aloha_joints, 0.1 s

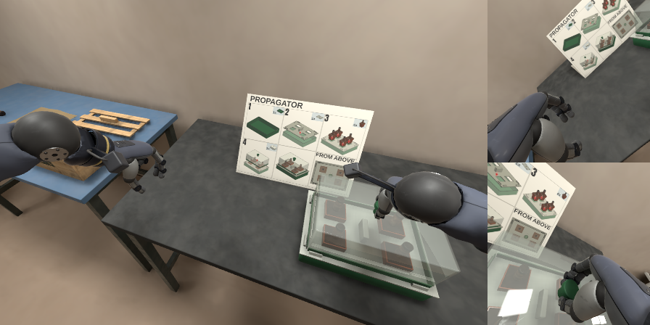R joints 68 58 -71 133 39 -104 92, 473 -257 175, 8 -7 -99, 88 -47 10, 14, tips 15 30 124, 24 61 125, 6 59 125, -10 42 56, -22 42 51. L joints 83 88 -75 135 75 -64 36, 421 300 224, 0 0 -100, -96 26 0, 40, tips 15 -20 124, 24 -74 125, 6 -74 125, -10 -41 66, -21 -39 60. Torso joints 685. Base. Head 11 43. Camera 132 15 601, 71 13 -69, 18 -98 0
[1.449, 1.544, -1.313, 2.364, 1.301, -1.125, 0.622, 0.41, 0.015, -0.020, 0.124, 0.024, -0.074, 0.125, 0.006, -0.074, 0.125, -0.010, -0.041, 0.066, -0.021, -0.039, 0.060, 1.183, 1.015, -1.234, 2.327, 0.673, -1.819, 1.600, 0.15, 0.015, 0.030, 0.124, 0.024, 0.061, 0.125, 0.006, 0.059, 0.125, -0.010, 0.042, 0.056, -0.022, 0.042, 0.051, 0.685, 0.000, 0.000, 0.000, 0.184, 0.757]

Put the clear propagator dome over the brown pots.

[1.449, 1.545, -1.313, 2.365, 1.301, -1.125, 0.622, 0.41, 0.015, -0.020, 0.124, 0.024, -0.075, 0.125, 0.006, -0.075, 0.125, -0.010, -0.040, 0.066, -0.021, -0.039, 0.059, 1.186, 1.012, -1.235, 2.328, 0.672, -1.825, 1.600, 0.00, 0.016, 0.040, 0.121, 0.023, 0.055, 0.123, 0.006, 0.053, 0.123, -0.010, 0.043, 0.056, -0.021, 0.042, 0.051, 0.685, 0.000, 0.000, 0.000, 0.183, 0.757]
